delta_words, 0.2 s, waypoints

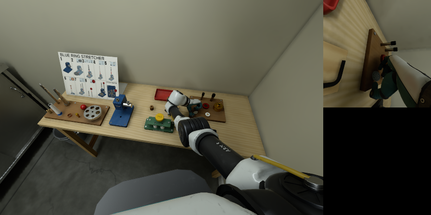R 229 720 507, 44 81 -39, 66 0 75, 25, tips 16 19 107, 17 74 108, 6 43 75, -10 40 66, -21 39 60. Base. Camera 1543, 0 79 61, 100 0 0

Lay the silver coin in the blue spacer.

R right 0 close 7t500505500i500495500m500500500r500500500l500500500 B500500500
